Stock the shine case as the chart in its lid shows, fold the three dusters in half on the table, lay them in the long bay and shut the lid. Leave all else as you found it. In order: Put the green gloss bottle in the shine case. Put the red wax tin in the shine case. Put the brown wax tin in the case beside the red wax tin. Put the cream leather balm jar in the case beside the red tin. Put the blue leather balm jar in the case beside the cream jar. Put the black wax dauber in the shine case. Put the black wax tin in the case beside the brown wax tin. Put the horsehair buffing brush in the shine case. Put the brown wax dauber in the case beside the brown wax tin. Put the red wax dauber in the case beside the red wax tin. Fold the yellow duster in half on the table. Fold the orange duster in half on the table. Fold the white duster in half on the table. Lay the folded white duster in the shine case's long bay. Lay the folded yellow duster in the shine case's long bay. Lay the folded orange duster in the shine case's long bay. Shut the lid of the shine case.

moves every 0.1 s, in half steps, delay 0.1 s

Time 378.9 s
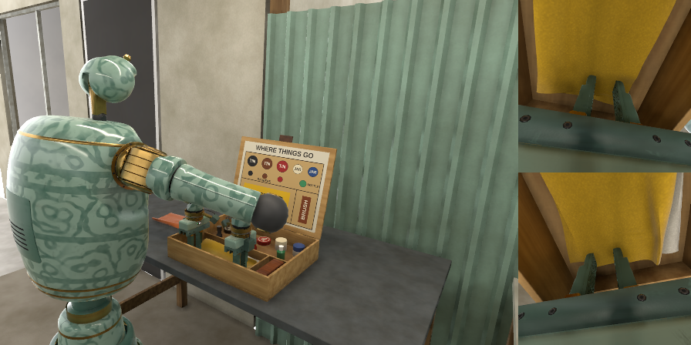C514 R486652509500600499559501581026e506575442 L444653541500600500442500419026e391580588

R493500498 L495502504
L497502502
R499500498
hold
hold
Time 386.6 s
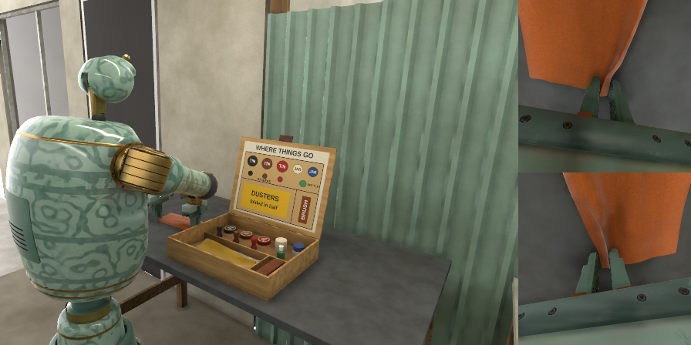C514 R434655594501600503550497586016e455583525 L387656621502600504450504413015e320574608

hold
L501506504
hold
hold
R506504508500500497492 L505504509502500499493
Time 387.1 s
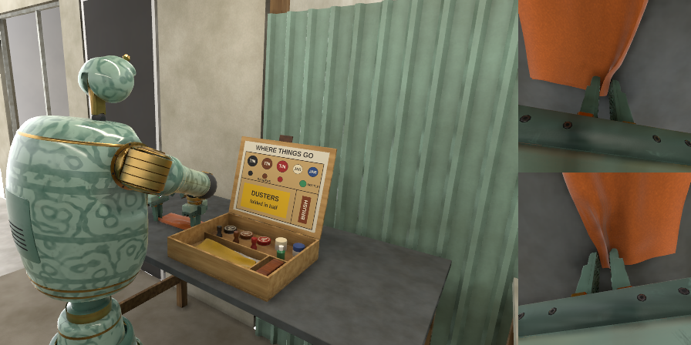C514 R435655594501600503550497586016e455583525 L387656622502600503450504413015e320574608

R509502511500500497492 L507502512502500499493
R506502508500500500500 L506502511500500500493
R505502504500500500495
hold
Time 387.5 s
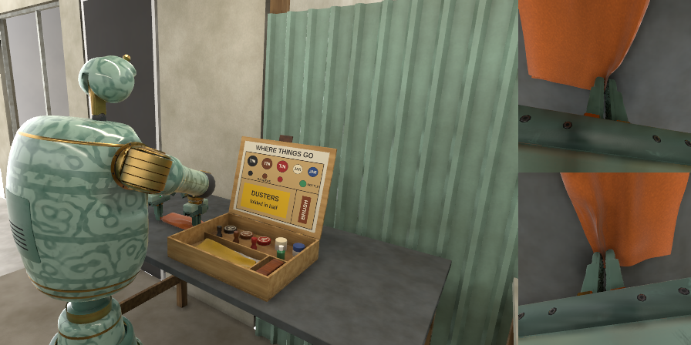C514 R436654595502600503550496586003e453583525 L388656623502600503450504413005e321574608

hold
R501498502
R501492502500500500513
R501490502
R500492500
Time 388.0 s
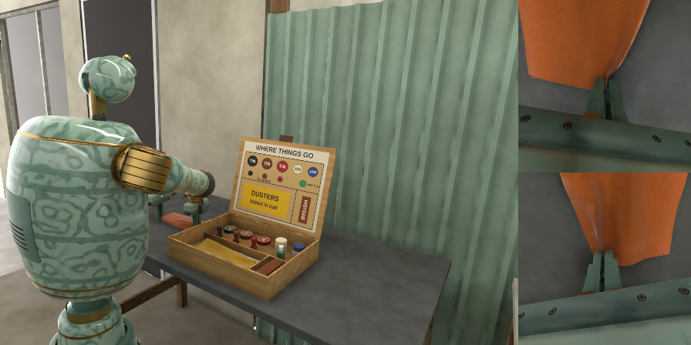C514 R436653596502600503550497586016e454582526 L388656623502600503450504413005e321574608

hold
hold
hold
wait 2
R496496495503500498510
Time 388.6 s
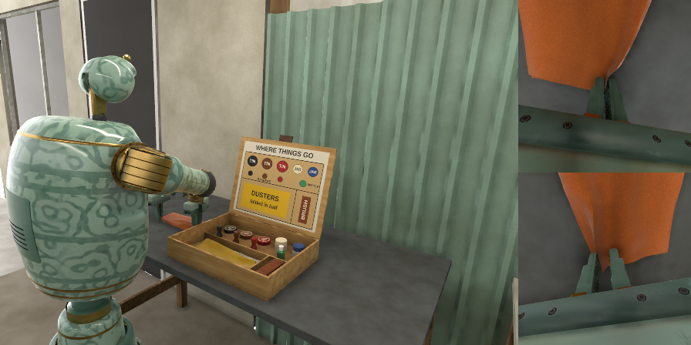C514 R436653596502600503550497586016e454582526 L388656623502600503450504413005e321574608

R495492491506500498520
R496490488508502497500
R496492488505502496500
R495496491
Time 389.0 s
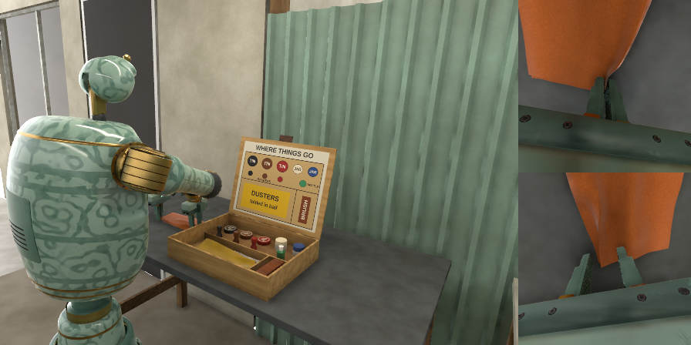C514 R435651593504600508551491586036e460582523 L388656623502600503450504413005e321574608

hold
R500500500
hold
hold
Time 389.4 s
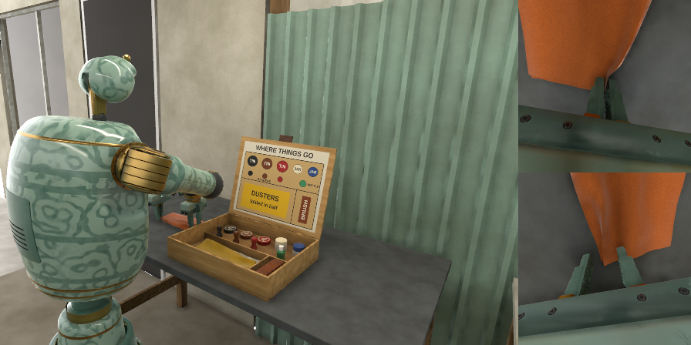C514 R434651593504600507551491586036e460582523 L388656623502600503450504413005e321574608

R501504502
R501508502
R501508502501498502500
R500508503
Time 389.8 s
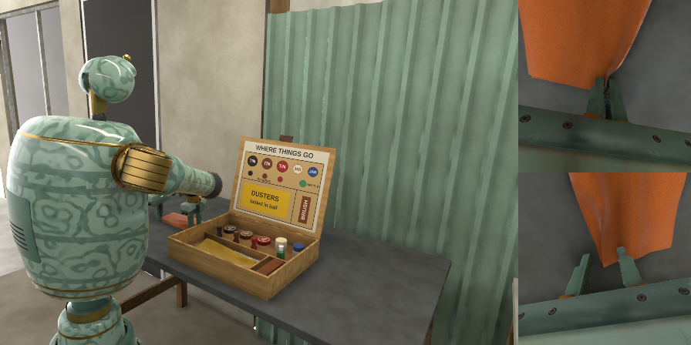C514 R435652593504600507551491586036e459583523 L388656623502600503450504413005e321574608

hold
hold
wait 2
R502502499
R500504500
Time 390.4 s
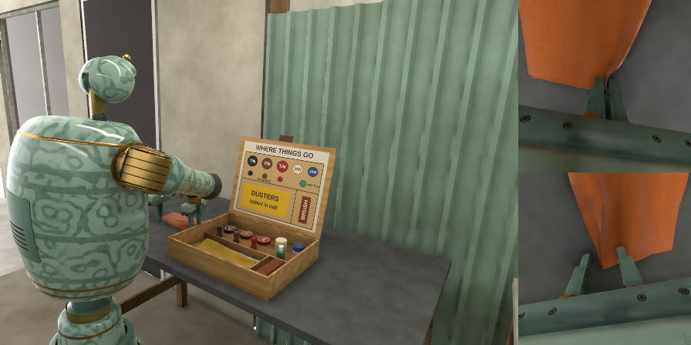C514 R435653594504600508550491586036e459583523 L388656623502600503450504413005e321574608

R500506500
R500504500
R500504500
R500506500
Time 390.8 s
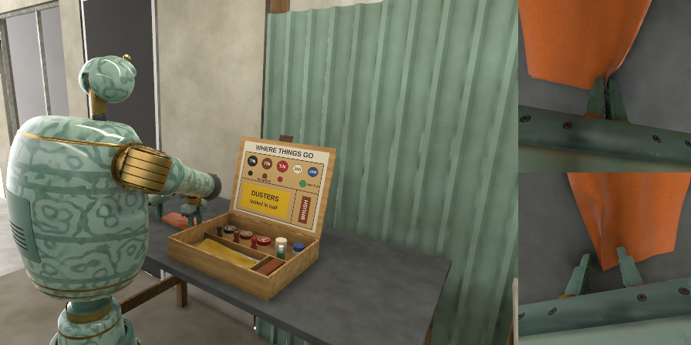C514 R435654594504600508550491586036e459584523 L388656623502600503450504413005e321574608

R500506500
R500506500
hold
hold
R501504502502500499497
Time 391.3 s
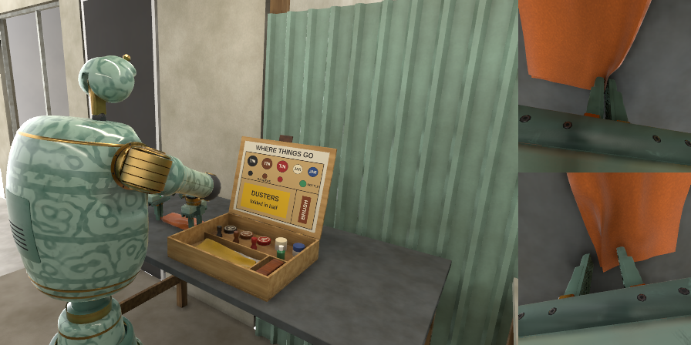C514 R435655594504600508550492586036e458584523 L388656623502600504450504413005e321574608

R502504503
R504504505502500499494
R504504505
R504504505500500500495
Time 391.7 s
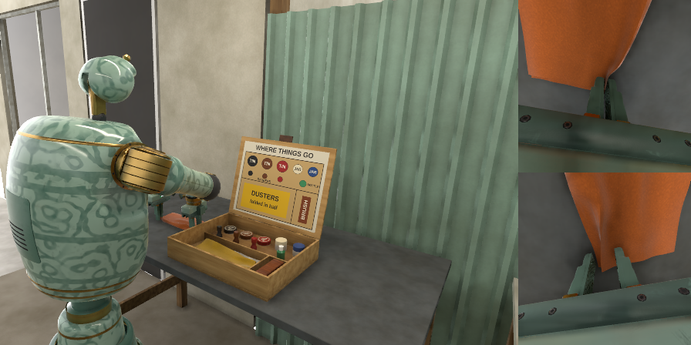C514 R435655594504600508550491586029e458584523 L388656623502600504450504413005e321574608

R505504506
R503504508502500499496
R505504506
R505504506502500499495
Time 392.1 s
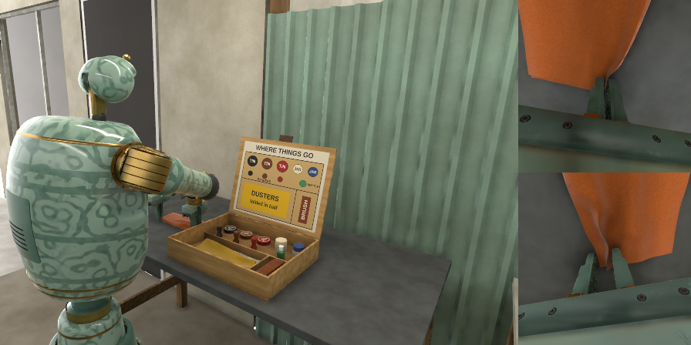C514 R435655595504600507550491586021e457584524 L388656623502600504450504413005e321574608

R505504506
R505504506500502500495
R505504506
hold
